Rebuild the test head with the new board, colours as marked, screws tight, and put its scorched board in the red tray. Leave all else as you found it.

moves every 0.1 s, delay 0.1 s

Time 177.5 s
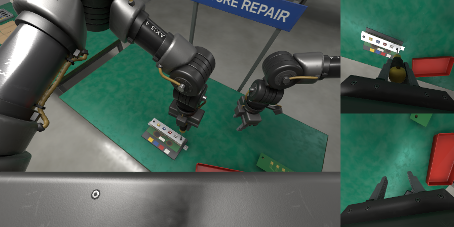C560 R572647320500600500500500400055e626554308 L511634311500600500584500445032e463528325 E500560

L500502500500539500500e502499499
L500505500500521500500e497512504
L500504500500491500500
L499502500500463500500
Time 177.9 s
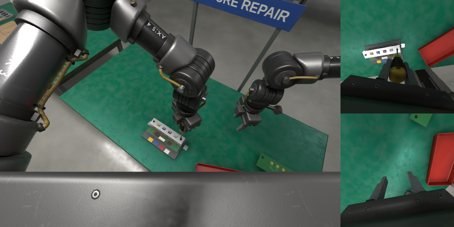C560 R572647320500600500500500400055e626554308 L511635311500600500552500414032e464527325 E500560

L499501500500448499500
L499501500500446500500
L499501500500445500500
L500501500500445500500e497511503
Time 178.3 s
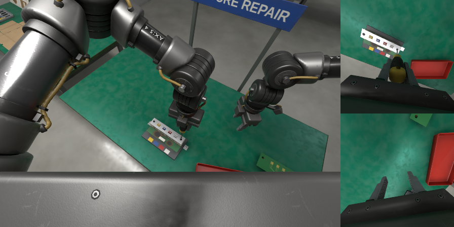C560 R572647320500600500500500400055e626554308 L511635311500600500595500468032e461532327 E500560

L500501500500445500500
L500501500500445500500
L499501500500445499500e495511503
L499501499500445500500e497504502
